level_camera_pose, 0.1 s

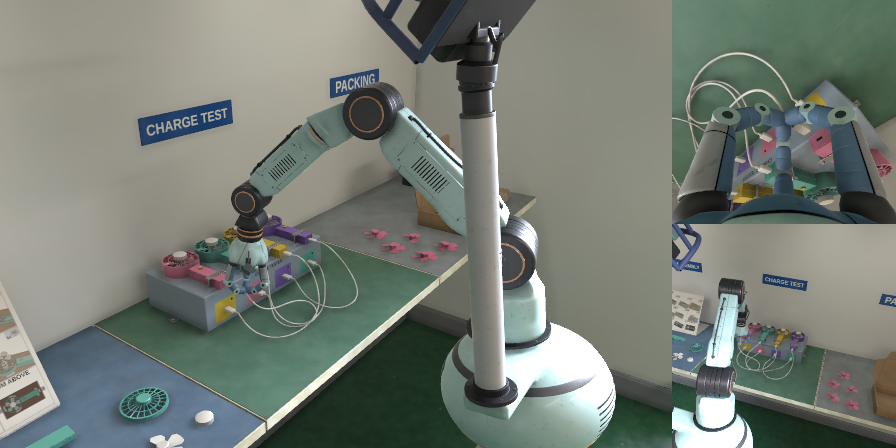R -224 685 1225, -13 99 5, -91 -14 38, 0, tips 0 -7 133, 8 4 134, -6 2 134. Base. Camera 796, 0 38 92, 100 1 0
R444671556487599505409486538000t500500500i500500500m500500500 B500500500

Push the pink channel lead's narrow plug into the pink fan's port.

R443671557487599505409486538000t500510493i485492487m515492487
